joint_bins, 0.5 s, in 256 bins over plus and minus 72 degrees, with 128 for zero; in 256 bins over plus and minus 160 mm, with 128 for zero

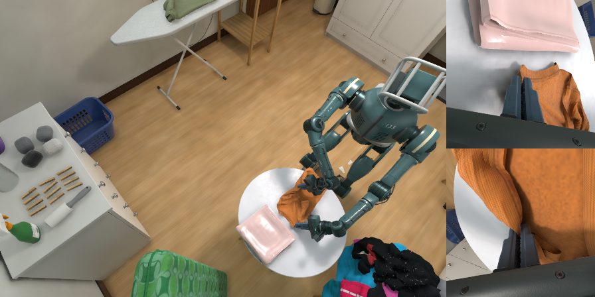R joints 91 -1 -114 69 78 -90 69, 528 -53 741, 21 -46 -86, 0 88 -47, 4. L joints 61 3 -20 29 60 -63 160, 706 75 736, 37 -63 -68, -39 -77 51, 3. Torso joints 259. Base. Camera 1215 -14 2134, -34 -33 -88, -73 68 2

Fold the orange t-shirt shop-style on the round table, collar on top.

128 130 128 130 127 129 129 0 128 128 128 128 128 128 128 0 128 128 128 128
